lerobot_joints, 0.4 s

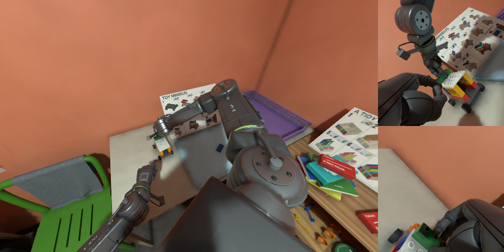R joints 89 57 -122 100 32 -51 94, 563 -330 869, 7 -4 -100, 94 -33 8, 11, tips 13 28 104, 20 52 105, 5 51 105, -9 36 47, -18 35 43. L joints 41 14 -86 106 -11 -50 61, 407 -165 868, 32 -34 -88, -61 64 -47, 0, tips 28 -66 79, 24 -92 102, 4 -34 54, -8 -32 49, -18 -31 46. Torso joints 752. Base. Head -50 44. Camera 107 -65 1427, 47 -55 -69, -76 -65 0
{"right_j1.pos": 89.1, "right_j2.pos": 57.0, "right_j3.pos": -121.5, "right_j4.pos": 99.7, "right_j5.pos": 32.3, "right_j6.pos": -50.9, "right_j7.pos": 94.4, "right_grip.pos": 14, "right_thumb_x.pos": 12.7, "right_thumb_y.pos": 27.8, "right_thumb_z.pos": 104.0, "right_index_x.pos": 19.8, "right_index_y.pos": 51.6, "right_index_z.pos": 105.4, "right_middle_x.pos": 5.0, "right_middle_y.pos": 51.4, "right_middle_z.pos": 104.7, "right_ring_x.pos": -8.8, "right_ring_y.pos": 36.0, "right_ring_z.pos": 47.1, "right_little_x.pos": -18.4, "right_little_y.pos": 35.5, "right_little_z.pos": 43.0, "left_j1.pos": 40.6, "left_j2.pos": 14.1, "left_j3.pos": -86.0, "left_j4.pos": 105.9, "left_j5.pos": -10.8, "left_j6.pos": -50.0, "left_j7.pos": 60.6, "left_grip.pos": 0, "left_thumb_x.pos": 27.8, "left_thumb_y.pos": -65.8, "left_thumb_z.pos": 79.1, "left_index_x.pos": 24.3, "left_index_y.pos": -92.3, "left_index_z.pos": 102.2, "left_middle_x.pos": 4.3, "left_middle_y.pos": -34.1, "left_middle_z.pos": 53.5, "left_ring_x.pos": -8.5, "left_ring_y.pos": -31.8, "left_ring_z.pos": 49.3, "left_little_x.pos": -18.3, "left_little_y.pos": -31.4, "left_little_z.pos": 46.1, "t1.pos": 752.2, "forward.pos": 0.0, "left.pos": 0.0, "turn_left.pos": 0.0, "pan.pos": -49.7, "tilt.pos": 43.6}

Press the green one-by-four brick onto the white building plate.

{"right_j1.pos": 89.7, "right_j2.pos": 57.0, "right_j3.pos": -121.6, "right_j4.pos": 99.5, "right_j5.pos": 34.0, "right_j6.pos": -50.2, "right_j7.pos": 92.3, "right_grip.pos": 0, "right_thumb_x.pos": 13.2, "right_thumb_y.pos": 39.6, "right_thumb_z.pos": 100.5, "right_index_x.pos": 19.1, "right_index_y.pos": 46.1, "right_index_z.pos": 103.1, "right_middle_x.pos": 5.3, "right_middle_y.pos": 46.0, "right_middle_z.pos": 103.0, "right_ring_x.pos": -8.9, "right_ring_y.pos": 36.3, "right_ring_z.pos": 46.9, "right_little_x.pos": -18.0, "right_little_y.pos": 35.0, "right_little_z.pos": 42.9, "left_j1.pos": 40.6, "left_j2.pos": 14.2, "left_j3.pos": -86.0, "left_j4.pos": 105.9, "left_j5.pos": -10.8, "left_j6.pos": -50.0, "left_j7.pos": 60.6, "left_grip.pos": 0, "left_thumb_x.pos": 27.8, "left_thumb_y.pos": -66.2, "left_thumb_z.pos": 79.6, "left_index_x.pos": 24.4, "left_index_y.pos": -91.4, "left_index_z.pos": 102.0, "left_middle_x.pos": 4.3, "left_middle_y.pos": -34.1, "left_middle_z.pos": 53.4, "left_ring_x.pos": -8.3, "left_ring_y.pos": -31.5, "left_ring_z.pos": 49.4, "left_little_x.pos": -18.1, "left_little_y.pos": -31.5, "left_little_z.pos": 46.0, "t1.pos": 752.2, "forward.pos": 0.0, "left.pos": 0.0, "turn_left.pos": 0.0, "pan.pos": -49.7, "tilt.pos": 43.6}
